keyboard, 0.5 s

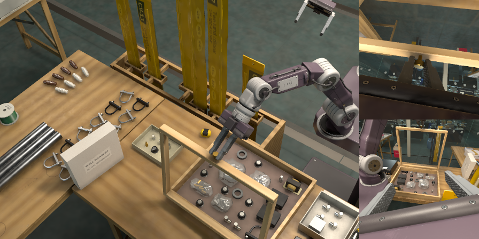R 479 1252 1510, -52 30 -80, -85 -27 45, 110. L 42 1239 850, -56 65 -51, 66 -1 -75, 22. Camera 1763, -5 77 63, 100 7 0

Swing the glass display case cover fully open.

R> a1 s1 L> a59 f5 s72 k7 j9 x21
